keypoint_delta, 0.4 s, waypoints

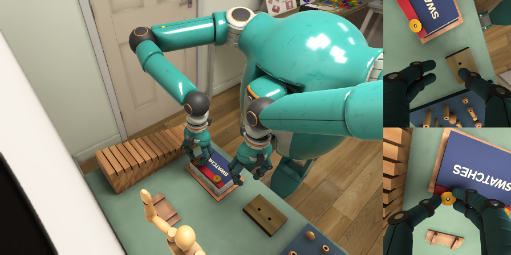R 10 633 525, 0 100 0, 87 0 -50, 16, tips 0 -17 145, 12 16 146, -12 16 146. L 153 561 394, 1 100 0, 99 -1 17, 34, tips 0 26 146, 12 -25 147, -12 -25 146. Base. Camera 1472, -1 68 73, 100 1 0

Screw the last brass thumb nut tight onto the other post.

R501502501487500490512500510t500495500i500505500m500505500 L500500500495500499504500500t500500500i500500500m500500501 B500500500
